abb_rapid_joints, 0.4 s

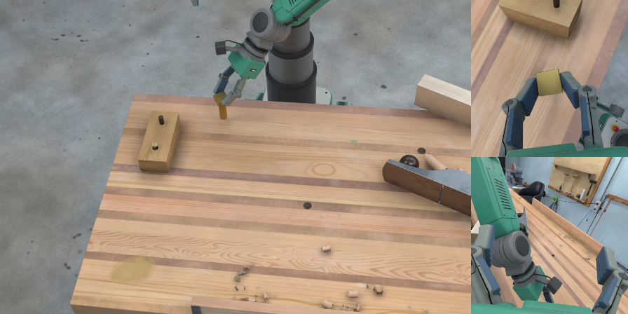R joints 139 56 58 144 2 24 113, 411 -84 365, 57 82 -7, 82 -57 3, 116. L joints 126 0 47 109 60 19 -96, 486 -83 94, 39 -50 -77, -79 -62 1, 30. Torso joints 340. Camera 1765 320 1481, -61 -18 -77, -21 98 -7
T_ROB_R: MoveAbsJ [138.5,55.6,57.9,143.6,1.9,24.2,113.5], vmax, fine, tool0;
T_ROB_R: g_MoveTo 116.0;
T_ROB_L: MoveAbsJ [126.3,0.4,47.1,108.7,59.8,19.2,-95.9], vmax, fine, tool0;
T_ROB_L: g_MoveTo 30.3;
Set_torso [339.5];

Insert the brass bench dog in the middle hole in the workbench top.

T_ROB_R: MoveAbsJ [138.6,55.6,57.9,143.6,2.0,24.2,113.5], vmax, fine, tool0;
T_ROB_L: MoveAbsJ [131.3,-0.8,36.8,102.0,89.8,14.6,-112.4], vmax, fine, tool0;
T_ROB_L: g_MoveTo 0.9;
